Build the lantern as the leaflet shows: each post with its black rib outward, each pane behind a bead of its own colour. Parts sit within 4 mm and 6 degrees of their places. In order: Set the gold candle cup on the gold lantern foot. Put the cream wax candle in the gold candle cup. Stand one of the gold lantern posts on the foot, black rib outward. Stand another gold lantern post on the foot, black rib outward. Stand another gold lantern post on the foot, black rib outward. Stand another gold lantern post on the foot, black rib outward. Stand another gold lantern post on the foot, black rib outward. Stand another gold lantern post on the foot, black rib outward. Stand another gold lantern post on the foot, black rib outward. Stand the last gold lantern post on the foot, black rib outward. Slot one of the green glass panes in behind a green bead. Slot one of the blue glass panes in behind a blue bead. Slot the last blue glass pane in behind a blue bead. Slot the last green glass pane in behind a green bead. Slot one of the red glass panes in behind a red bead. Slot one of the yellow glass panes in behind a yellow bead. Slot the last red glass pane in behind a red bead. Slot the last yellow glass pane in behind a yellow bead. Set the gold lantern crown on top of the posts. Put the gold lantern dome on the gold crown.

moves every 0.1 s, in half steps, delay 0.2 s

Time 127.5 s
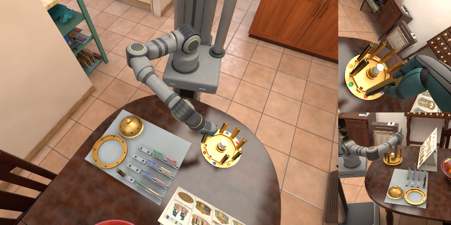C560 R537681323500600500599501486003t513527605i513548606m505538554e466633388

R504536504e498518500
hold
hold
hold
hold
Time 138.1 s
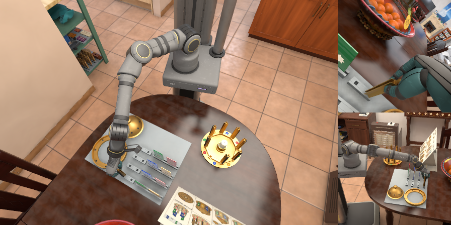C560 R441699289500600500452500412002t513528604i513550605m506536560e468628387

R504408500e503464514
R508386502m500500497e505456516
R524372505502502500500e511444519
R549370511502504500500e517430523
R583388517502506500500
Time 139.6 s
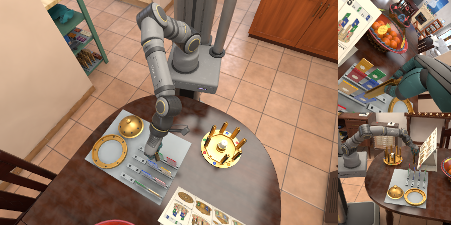C560 R489667298499600500437499423002t512528604i513550606m506536555e487596393

R650514531500518500500e558496465
R650516531500518500500e560504459
R650518531500518500500e563512452
R646532532502518500500e563524446
R638550530502514500500t502507498i501492497m500501499
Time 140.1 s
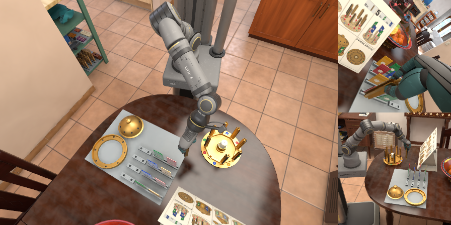C560 R518670304499600499427499431002t512528604i513550606m506536555e499595386

R618572525502510500500
R589592521
R559596513
R533588508
R514566503e510534473
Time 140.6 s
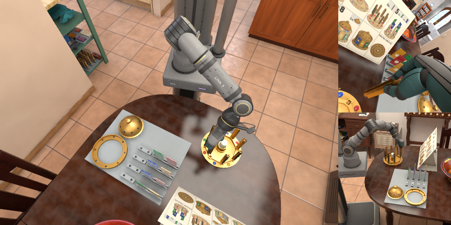C560 R542682309499600500422499437003t513528604i513549605m506537554e510603376

Re501522486
hold
hold
hold
hold
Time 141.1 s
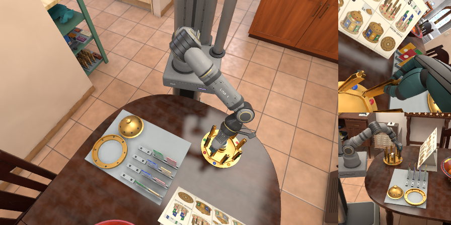C560 R545692310499600500422499437003t513528604i513549605m506537554e511607372

hold
hold
R496500502
hold
hold
hold
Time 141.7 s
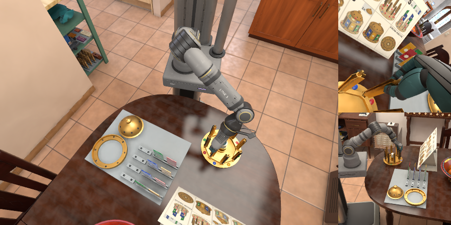C560 R545692310499600500422500437003t513528604i513549605m506537554e511607372

R498498500
hold
hold
R500500498
R500504498
R500506498
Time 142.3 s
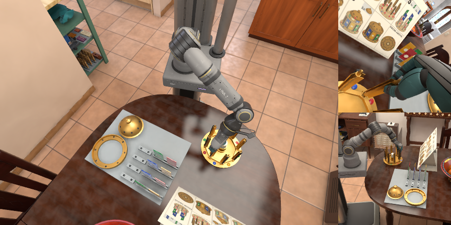C560 R545692310499600500422499437003t513528604i513549605m506537554e511607372

R498506498
R498508498
R498510500
R498512500
R498516500
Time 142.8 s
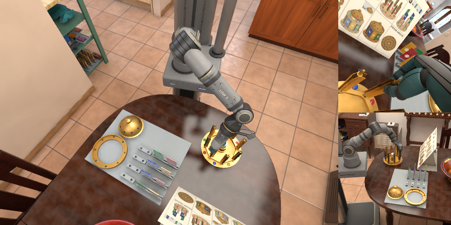C560 R545694310499600501422500437003t513528604i513549605m506537554e511608372

R498518502498502500500
R500518502498504498500
hold
R500506502
R498502500500502500500
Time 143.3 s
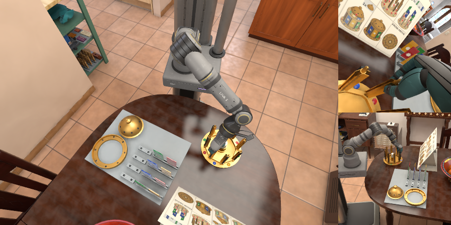C560 R545697310499600500421499438003t513528604i513549605m506537554e512609371

hold
hold
hold
Rt500506499i501495499
Rt500502500i500498500
Rt500499500i500501500
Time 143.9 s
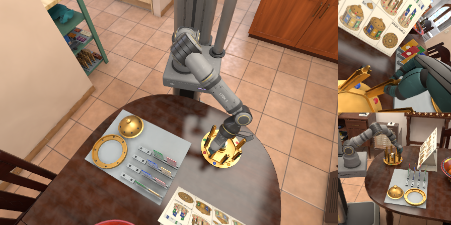C560 R545698310499600500421499439003t513528604i513549605m506537554e512610370

hold
Rt500498499i500502499
Rt501498500i500502500
Rt500494500i499506500m500500501
Rt500495500m500498503
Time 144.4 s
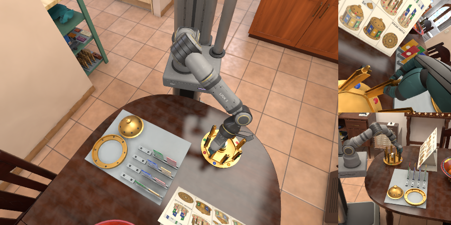C560 R545698310499600500421499439006t513526604i513551605m506537554e512610370

Ri500504500m500499506
Rt500499500i500502500
R498496502
R498484502m499501503
R498470500m499500502
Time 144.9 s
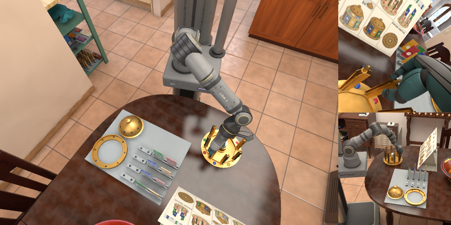C560 R545698310499600500421499439013t513521604i513557605m506536559e512610370

R498454500m500500502
R500446500
R500446500
R498454500e493482512
R498468500
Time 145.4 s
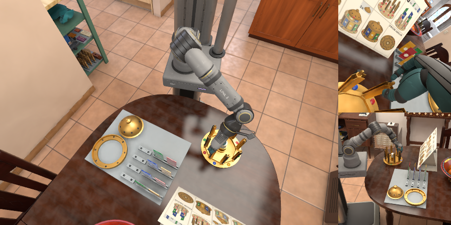C560 R545691310499600500421499439013t513521605i513558605m505536562e512606373

hold
hold
hold
hold
hold
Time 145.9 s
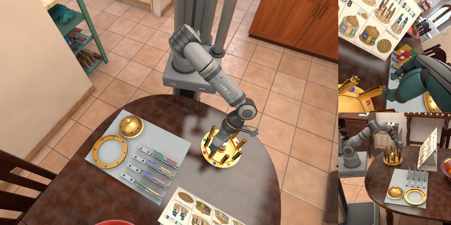C560 R545686310499600500421499439013t513521605i513558605m506536562e511604374

Rt500497501i500505501m499500504
Rt500487502i500515502m499504519
Rt500477500i502524500m498523536
Rt500474498i502523498m497544538
Rt500480497i505517497m499544524
hold
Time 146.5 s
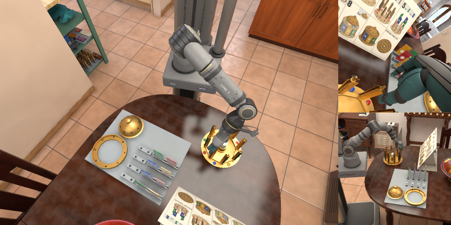C560 R545686310499600500421499439054t513501606i514580606m503555598e511604374

Rm501517500
hold
R496496500t500502501i500495501m500498499
R488480501t500508501i500489501m500489500
R474464499500498500500t500511501i500486501m500489500
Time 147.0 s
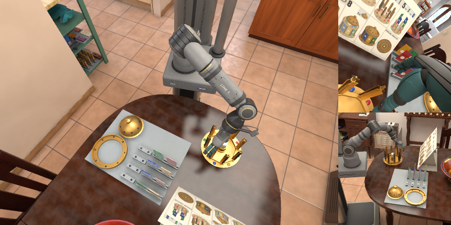C560 R545686310499600500421499439080t513490603i518588605m503588605e511604374

R440464499500492500500t500511501i500489500m500488500
R406478497500486502500t500509501i500489500m500488500
R376498497498478502500t500506499i500489500m500488500e433466552
R358514498496472504500t500503498i500489500m500488500e427470556
R350524499496466504500t500506499i500488500m500488500e427476558
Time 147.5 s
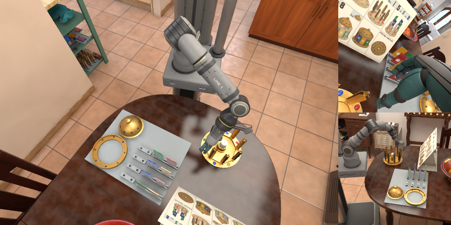C560 R533681310499600499424499435051t513505606i518568606m503568606e504599380

R348528501496464504500t500510500i500494500m500494500e433480558
R348530501496464502500t500511500i500494500m500494500e437486556
R348528501496466502500t500511500i500496500e441492551
R354528500496470502500t500505500i500497500m500499500e444500543
R368526500496474502500t500509498i500492498m500495499e450508535
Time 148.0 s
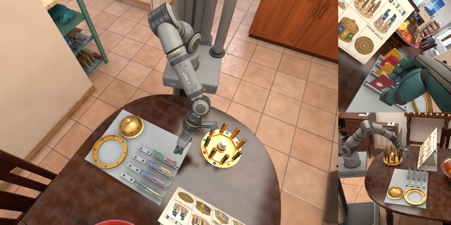C560 R504687309497600496441495419027t513517605i518556606m503556606e491595391

R394528500498482502500t500502500i500499500m500499500
R422528500498490500500t500504499i500499499m500498499
R454522499t501514496i500493497m500496498
Rt500502500i500502500m500501500
hold
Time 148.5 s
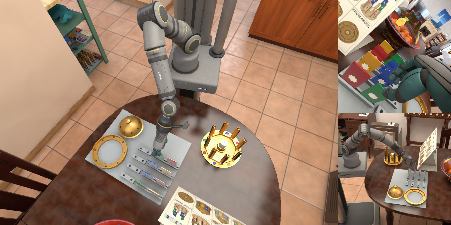C560 R485692309497600494452493413014t513525603i518551604m503553604e483597395

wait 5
R500500500
hold
hold
R500510502
R500520502t501509498i500495499m500497499
R500536504t500501500i500499500m500498500
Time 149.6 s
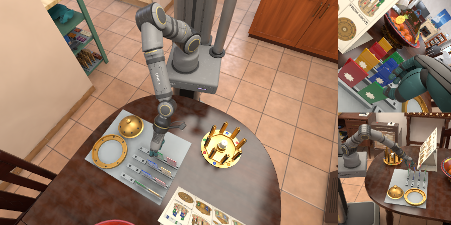C560 R484693309497600494451493413017t513524604i518554605m503555605e483598395

R500546502t500507498i500495499m500497499
R500548502t502518493i499488496m500493498
R500544500t500501500i500499500m500499500
R500530500t501508497i500495498m500497499
Rt500502500i500497499m500499500
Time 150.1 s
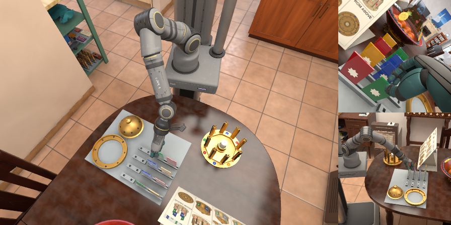C560 R484700309497600494451493413000t514536601i517547603m503549604e480602392

Rt500502500
Rt500499501i500499500
Rt500498501i500500501m500501501
Rt500498501i500501501
Rt500497501
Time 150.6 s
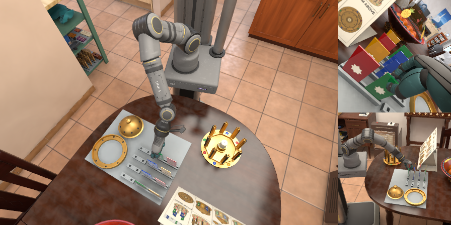C560 R484703309497600494451493413001t513534602i517547604m503548604e479604391

Rt500496501i500502500m500502500
Rt500501500i500499500m500499500
Rt500503500i500498500
Rt499502501i500498501m500496501
Ri500497501m500496501
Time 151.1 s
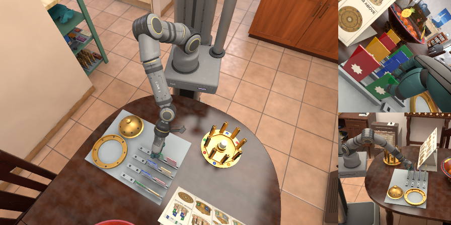C560 R484703309497600494451493413004t513532603i517548605m503550605e479604391

Rt499502501i500496500m500496500
Rt500499501i500494500m500495500
Rt501504499i500498499m500499499
Rt501508497i500497498m500499499
R500494500
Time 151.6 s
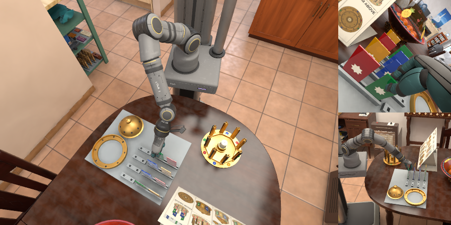C560 R484703309497600494451493413001t513532605i517545606m503545606e479604391

R498482500t501509497i500495498m500496499
R500462500
R498444500t500507498
R500422500
R500398500
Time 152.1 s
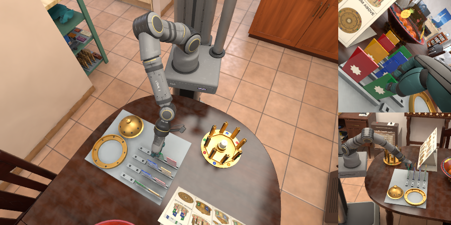C560 R484700309497600494451493413000t513534604i518545605m503545606e481601393

R500376500500498500500e543438554
R500362500500492500500e540440564
R512366501502484502500e534450564
R532382502502470504500e525462559
R558410505502460504500
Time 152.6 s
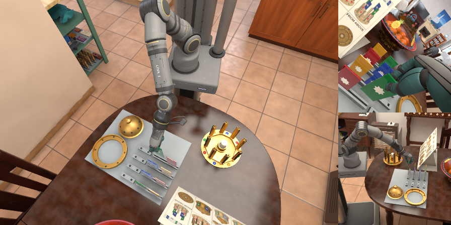C560 R484679309497600494453493412000t513533605i518545605m503545606e488590403

R578442506502454504500
R591466507502450504500
R597482508502450504500
R599488508500448504500
R599492510500450504500e480508501
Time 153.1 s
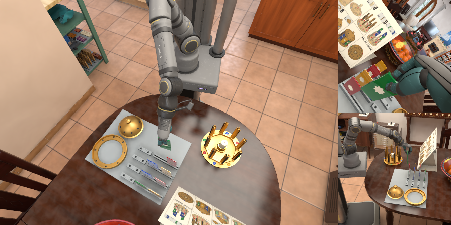C560 R494664310495600494475493403000t513533605i518545605m503545606e491586410

R601492508500448504500
R601492508500450504500
R599492508500448504500
R599492510500450504500
R599492510498450504500
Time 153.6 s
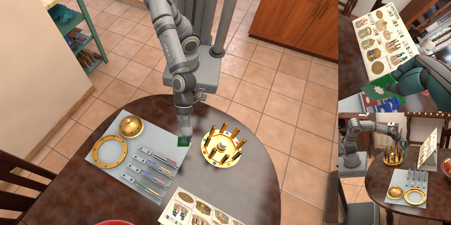C560 R515662312494600492512493401000t513533605i518545605m503545606e487588409

R601492510498450504500
R601492508498448504500e476534461
R599492508498448504500e477538455
R599492508498448504500e481540449
R599490510498450502500e489538447
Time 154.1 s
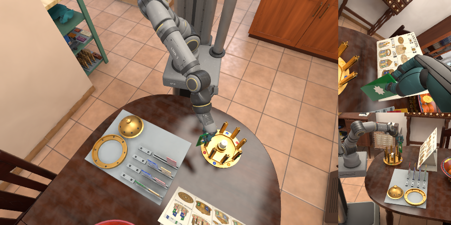C560 R535661314494599490545494411000t513533605i518545605m503545606e483593403

R601492510498450502500e495538442
R599492510496450502500e503540440
R601492510496450502500
R605490510496450502500
R609496510496456502500
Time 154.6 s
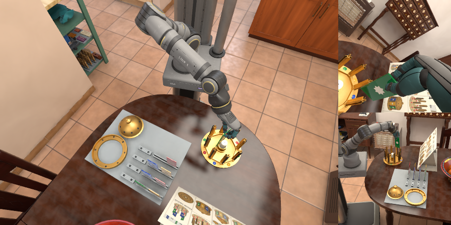C560 R553660315495599487570494429000t513533605i518545605m503545606e482599395

R611508510498464502500
R595524511498476500500
R569538508
R538538506
R516528503
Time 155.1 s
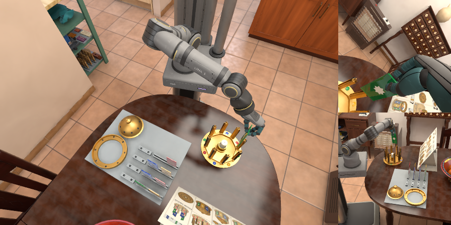C560 R575661317498599484587494452000t513533605i518545605m503545606e491604381

Rt500509497m501496498
hold
hold
hold
hold
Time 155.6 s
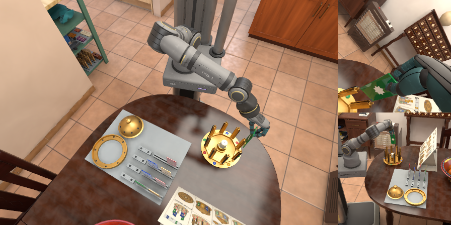C560 R578665318498599483588494453000t513533605i518545605m504545606e492605380

hold
R496498500
hold
hold
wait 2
R498502498498498502500
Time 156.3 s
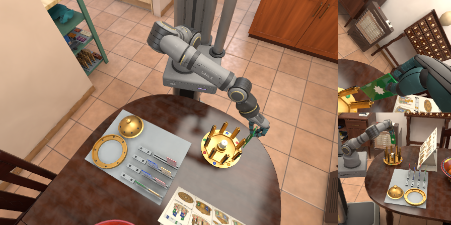C560 R578665318498599483588494453000t513533605i518545605m504545606e492605380

R498508498
R500512498496496504500e500506494
R500514500
R500514500496496504500
R498514500496496502500
hold
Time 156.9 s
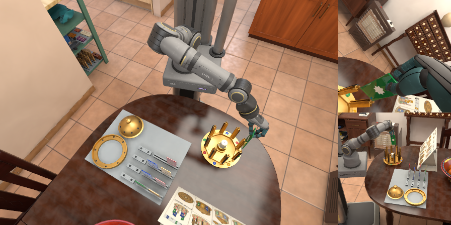C560 R578667317497598482589495454000t513533605i518545605m504545606e492605380

hold
R498500500498500500500
hold
hold
hold
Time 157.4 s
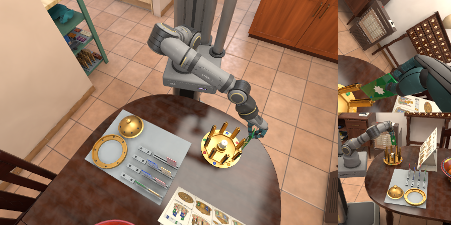C560 R578669317496598480590495456000t513533605i518545605m504545606e492605379

R500504500
R500508502
R500510504
R502508506
R502504506
R502502506
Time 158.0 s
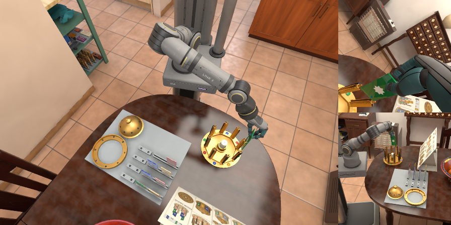C560 R578670317496598480589495456000t513533605i518545605m504545606e493605379

R500504504t501509497i499496499
R500506502
R498510500
R498512500
R498510500
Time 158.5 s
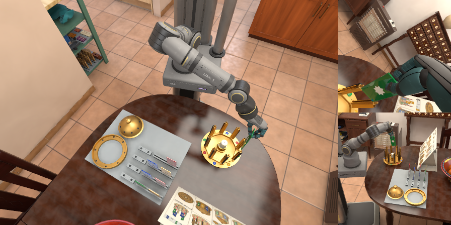C560 R579671318496598480589494456000t513534605i517546606m504544606e493605379

R498506500
hold
hold
hold
R498490500
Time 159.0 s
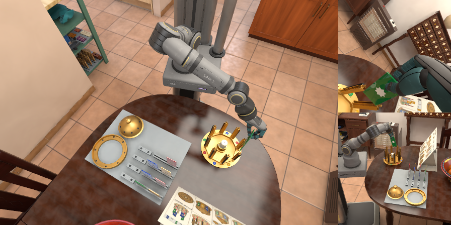C560 R579673318496598480589494456000t513534605i517546606m504544605e494605379

R498480500
R498470500
R498468500
R498476500
hold
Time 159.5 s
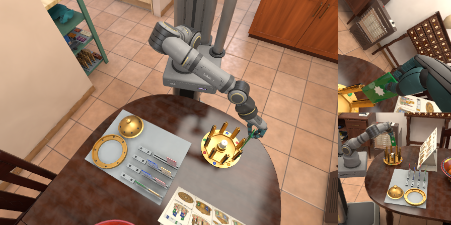C560 R579670318496598480589494456000t513534605i517546606m504544606e493604380

hold
hold
hold
hold
R498500498502494498500
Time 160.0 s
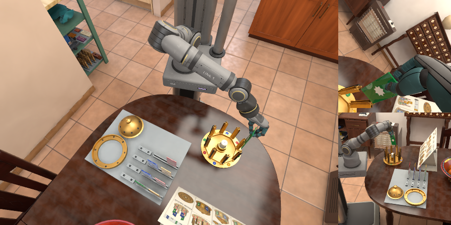C560 R579668318496598480589494456000t513534605i517546606m504544606e493604380

R496502494504488496500
R494504492506484494500
R494504492506482494500
R494504496504486496500
R496502498
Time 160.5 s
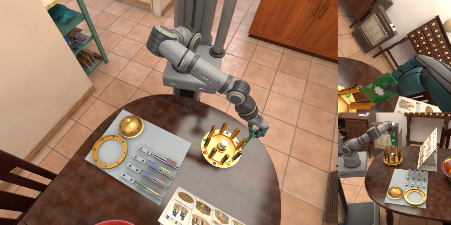C560 R578668318500598482592493462000t513534605i517546606m504544606e490609378

hold
hold
hold
R500502500
R500506502
R502506504
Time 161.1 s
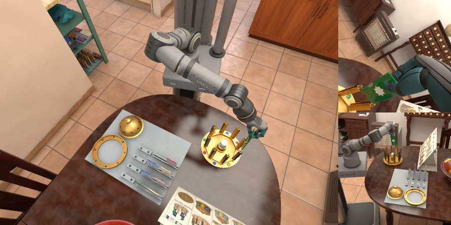C560 R578669317501598482593493465000t513534605i517546606m504544606e489612377

R502506506
R502504506
R502502506
R500504504
R500506504
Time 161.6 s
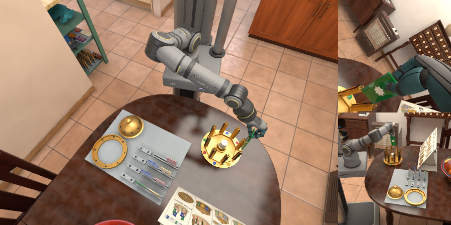C560 R579670318501598483593493465000t513534605i517546606m504544606e489611377

R498510500
R498514500
hold
hold
Rt499509497i500494498m500498499
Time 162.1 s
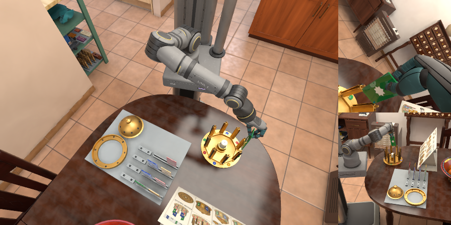C560 R579671318501598482593493465000t513534605i517546606m504544606e489611377

hold
hold
hold
hold
R491510488510506493500
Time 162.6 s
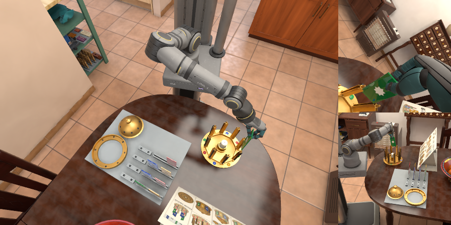C560 R579672318501598483593493465000t513534604i518545606m504545606e489612377

R485522479517512487500
R483544475521512485500e483558479
R485562477519508487500
R489580487514502491500
R493590490510500495500
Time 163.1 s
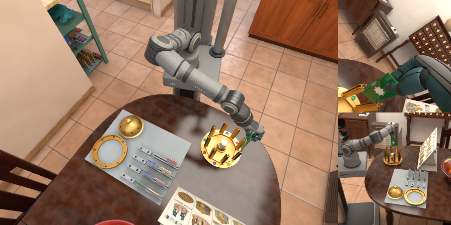C560 R577676316506599490591490460000t513534604i518545606m504545606e487618374

R496590496
R498582498502500498500
R498564500
R498546502
R498526500
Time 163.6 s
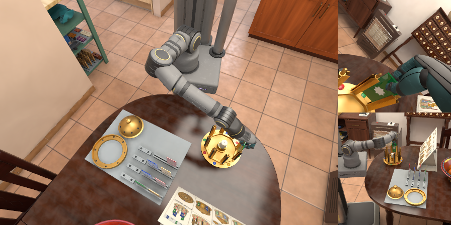C560 R576693314509599496591490459000t513534604i518545606m504545606e488627371

hold
hold
hold
hold
Rt500504498i500498499m500498499
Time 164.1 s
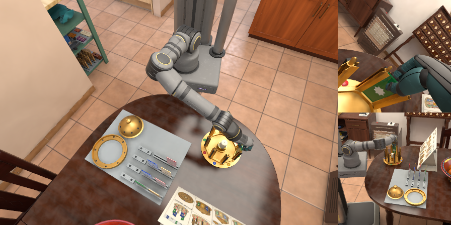C560 R576698314509599496591490459000t513534604i518545606m504545606e488628370

Rt499500500i500499500m500499500
Rt500499500i500501500m500501500
Rt500499500i500502500m500502500
Rt500498500i500503500m500503500
Rt500497500i500503500m500503500
Rt500492500i500508500m500508500
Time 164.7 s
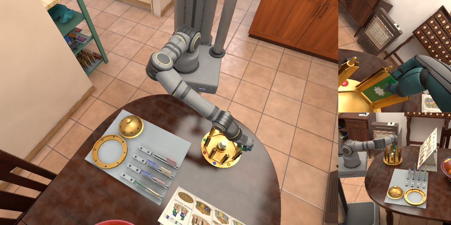C560 R576697314509599496591490459002t513532605i518547606m504546606e488628370

hold
Ri500505500
hold
hold
Rm500500499
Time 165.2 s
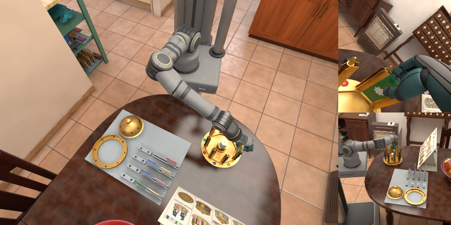C560 R576697314509599496591490459018t513524605i518555606m504555606e488628370

R498486500
R498464500
R498432500i500499499e493478510
R498402500e491466517
R490380499500504500500e487456523
R472370498502510502500e482446533
R446386493502520504500e476440541
